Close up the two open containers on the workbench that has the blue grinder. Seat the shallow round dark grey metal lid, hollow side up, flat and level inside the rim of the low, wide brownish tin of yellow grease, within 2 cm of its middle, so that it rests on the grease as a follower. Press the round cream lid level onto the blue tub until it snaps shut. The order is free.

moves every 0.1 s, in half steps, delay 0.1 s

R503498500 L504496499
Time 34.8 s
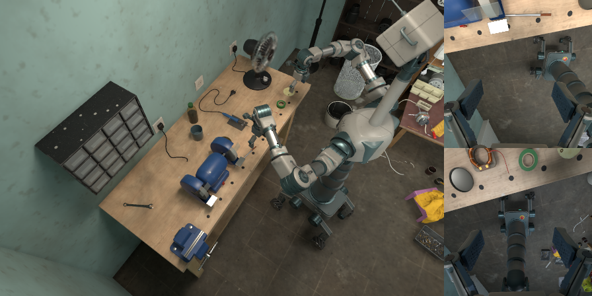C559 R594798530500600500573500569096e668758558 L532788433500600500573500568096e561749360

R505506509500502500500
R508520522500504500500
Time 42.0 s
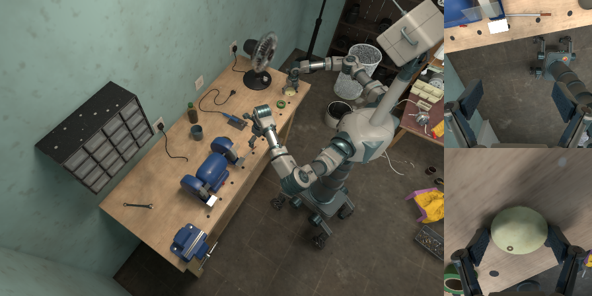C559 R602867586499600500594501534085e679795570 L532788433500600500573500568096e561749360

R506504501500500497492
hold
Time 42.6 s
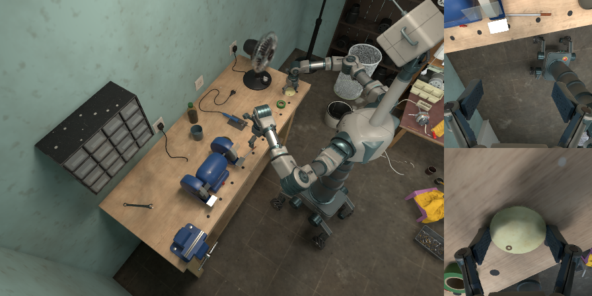C559 R601866585499600500594501534080e679795570 L532788433500600500573500568096e561749360

hold
hold
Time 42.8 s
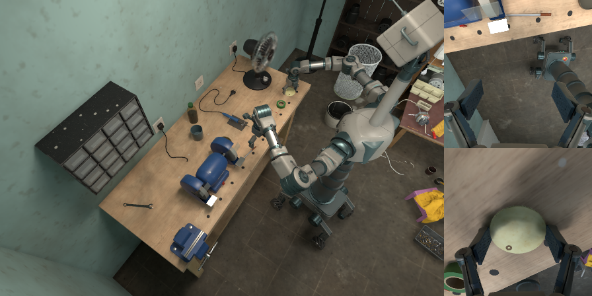C559 R601866586499600500594501534079e679795570 L532788433500600500573500568096e561749360

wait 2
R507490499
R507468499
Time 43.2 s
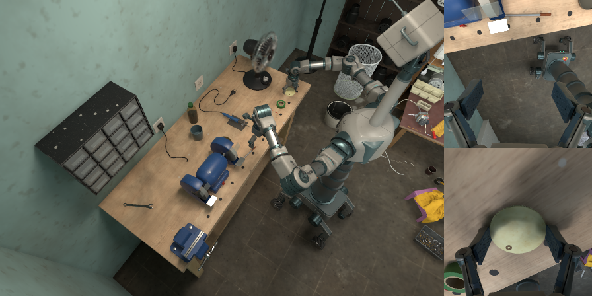C559 R602866586500600500594500534079e679795570 L532788433500600500573500568096e561749360

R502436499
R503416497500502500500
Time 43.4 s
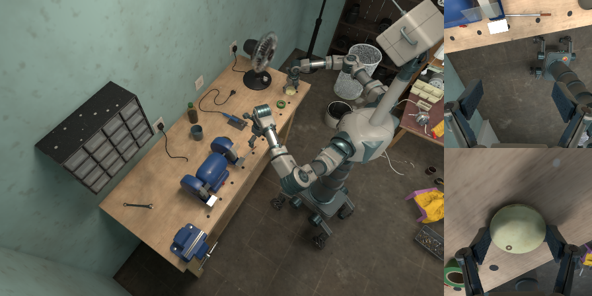C559 R602862586501600500594499534079e680794570 L532788433500600500573500568096e561749360

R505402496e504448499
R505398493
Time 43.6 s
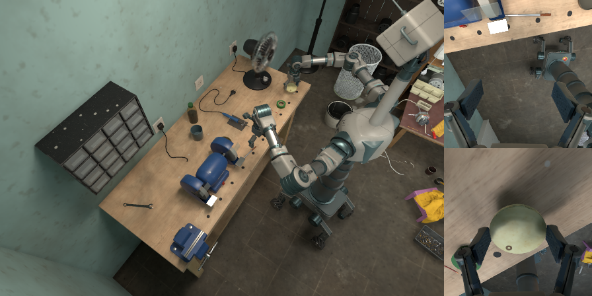C559 R602853585500600500594500534080e681790570 L532788433500600500573500568096e561749360

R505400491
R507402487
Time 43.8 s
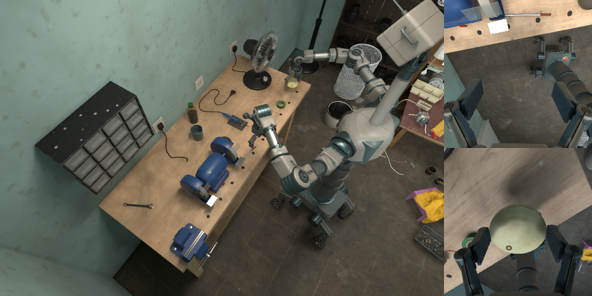C559 R602842585500600500594500534081e682783570 L532788433500600500573500568096e561749360

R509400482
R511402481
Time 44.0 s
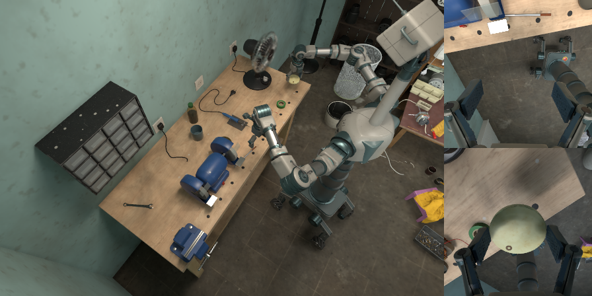C559 R603833583500600500594500534081e682778570 L532788433500600500573500568096e561749360

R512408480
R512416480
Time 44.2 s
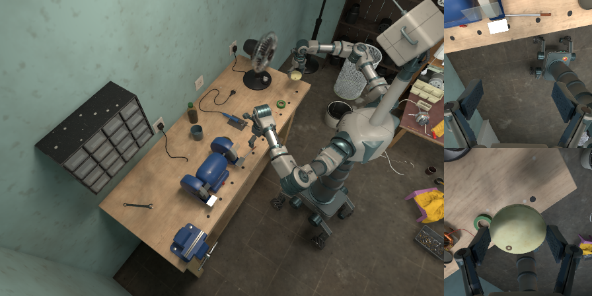C559 R604820581500600500594500534081e683774569 L532788433500600500573500568096e561749360

R510438484
R507458489
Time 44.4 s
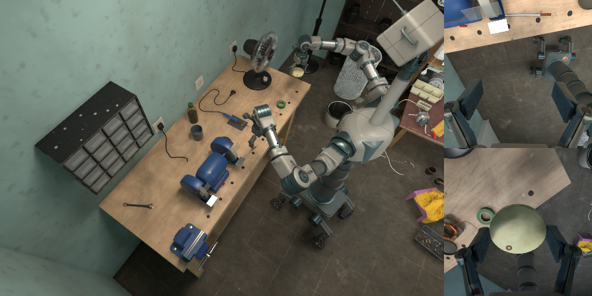C559 R605812579500600500594500534079e684770568 L532788433500600500573500568096e561749360

R505478493
hold
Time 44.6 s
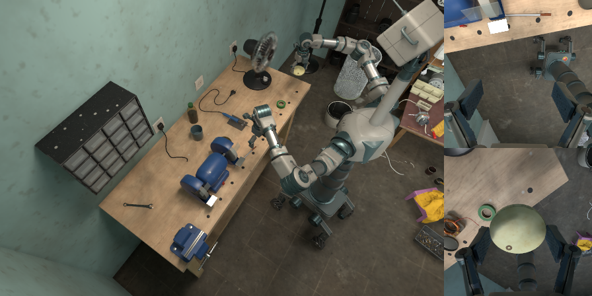C559 R605808578500600500594499534079e684768568 L532788433500600500573500568096e561749360

hold
hold
hold
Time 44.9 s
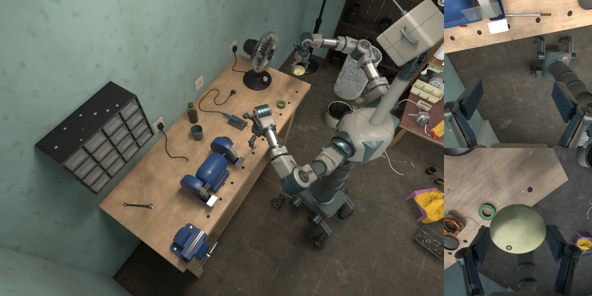C559 R605808577501600500594499534079e684767568 L532788433500600500573500568096e561749360

hold
R506496501
R507496499
hold
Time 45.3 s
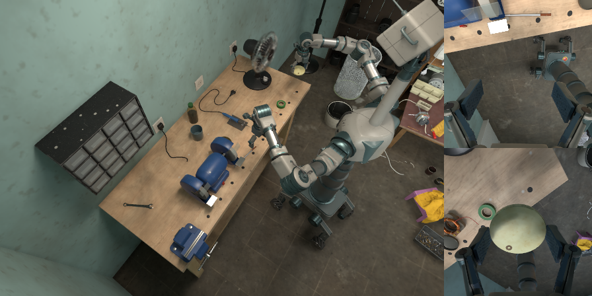C559 R605808577501600500594499534079e684767568 L532788433500600500573500568096e561749360

hold
hold
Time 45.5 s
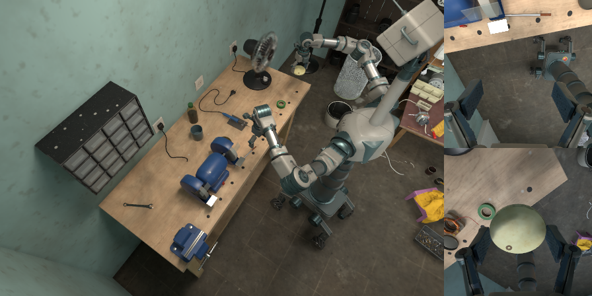C559 R606808577501600500594499534079e685767568 L532788433500600500573500568096e561749360

R503498500 B501502501
B503508505
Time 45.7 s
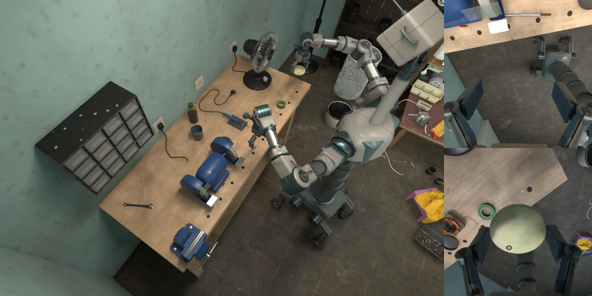C559 R606808577501600500594499534079e685767568 L532788433500600500573500568096e561749360

B506516511
B509525518
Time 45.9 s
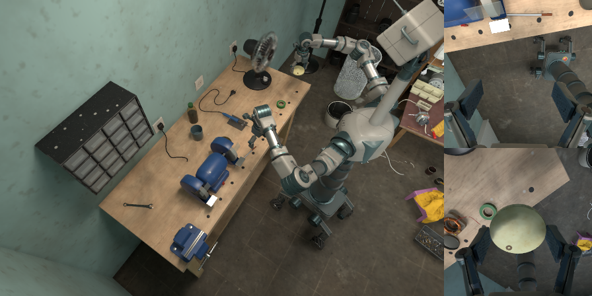C559 R603808577500600500594500535079e682767568 L531787432500600499572501569096e560749358

B512533523
B515541528
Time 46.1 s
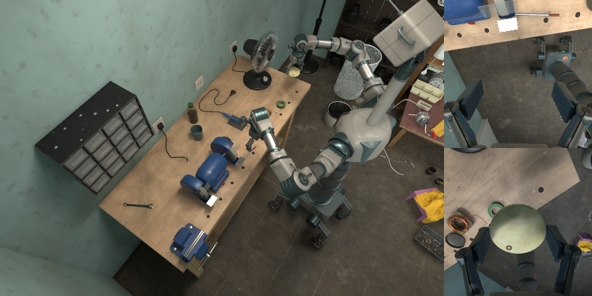C559 R594809573500600499593500538079e674767566 L527787426500600499570501571096e557749354

B517547533
B519553537
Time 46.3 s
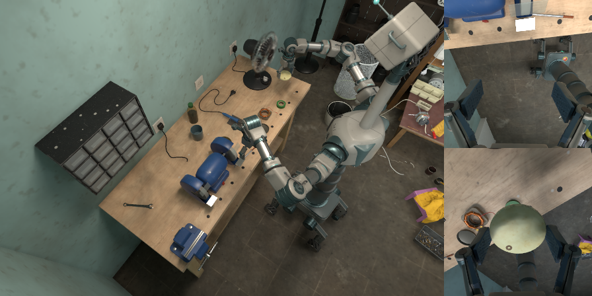C559 R582809567500600500591500541079e660767562 L520787418500600499568501573096e552750345

B520557540
B522560543
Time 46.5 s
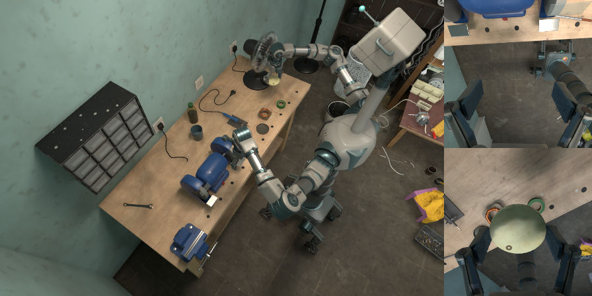C559 R559808554501600500588499547079e642767557 L507788400500600500562500578096e547750334

B522562545
B523565546
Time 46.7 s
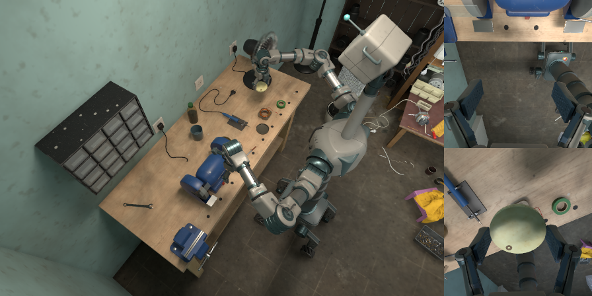C559 R538808541501600500585499553079e622767550 L497788384500600500557500582096e541750321

B523565546
B523565545
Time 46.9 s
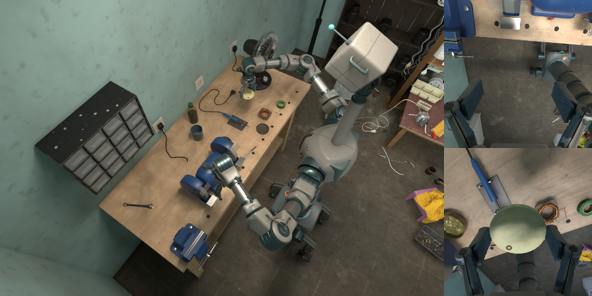C559 R518809526501600500581499559079e601767541 L487788367500600500551500586096e536750307

B522563544
B521559542
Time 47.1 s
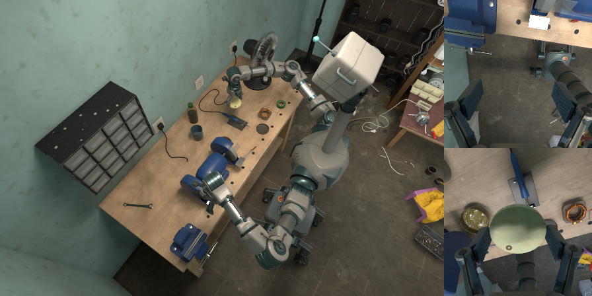C559 R498809510501600500577499564079e580767530 L479788349500600500545500589096e532750293

B519556540
B518551536
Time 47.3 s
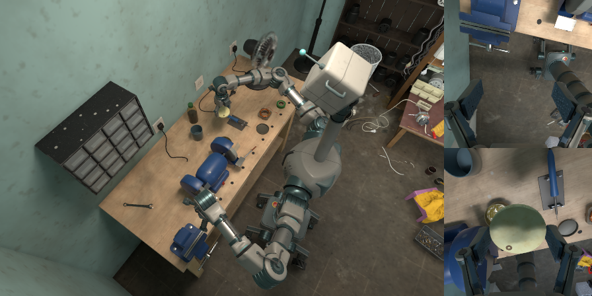C559 R482808493501600501572499569079e562767519 L473788331501600500539500592096e529749279

B516544531
B514537526
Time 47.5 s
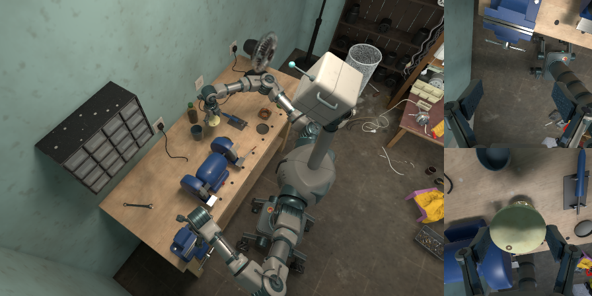C559 R469808478501600501569499573079e547767509 L468788316501600500535499594096e528749267

B511529521
B508521516
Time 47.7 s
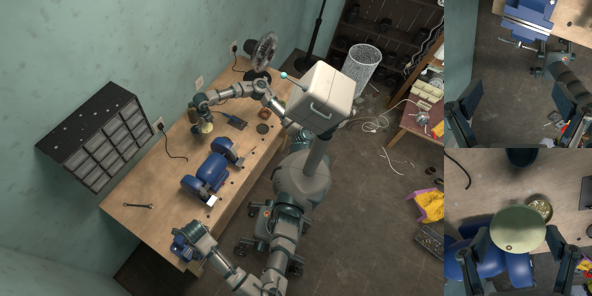C559 R460808468501600501566499575079e537767501 L465788306501600500531499595096e527749258

B505513510
hold
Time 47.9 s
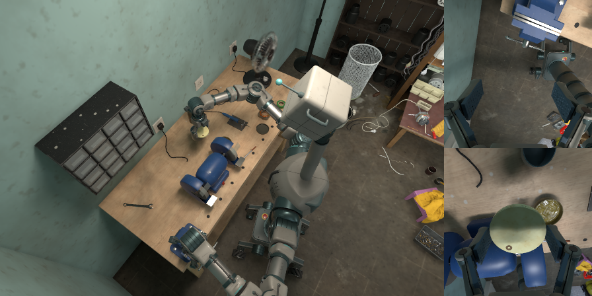C559 R456808462501600501564499576079e531768496 L464788300501600500529500596096e526748253

R505498506498500501500
hold
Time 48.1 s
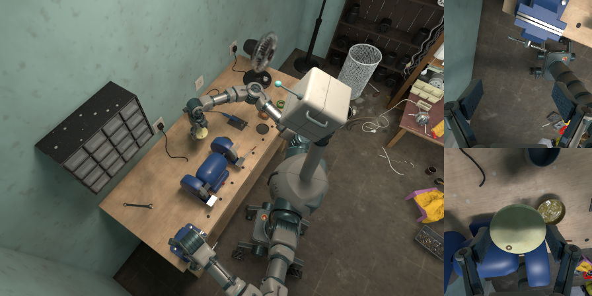C559 R455808461501600501564499577079e529768494 L464788299501600500529500596096e526748252

hold
hold
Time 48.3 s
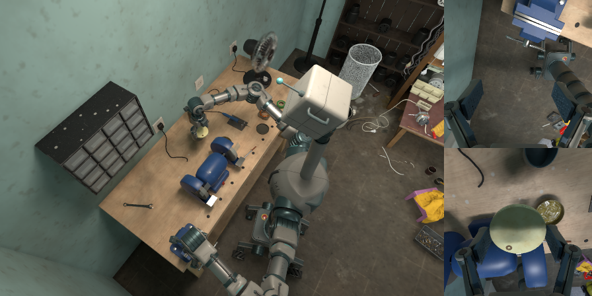C559 R456808463500600500564500577079e529768495 L465787301500600500529500596096e526748252

hold
hold
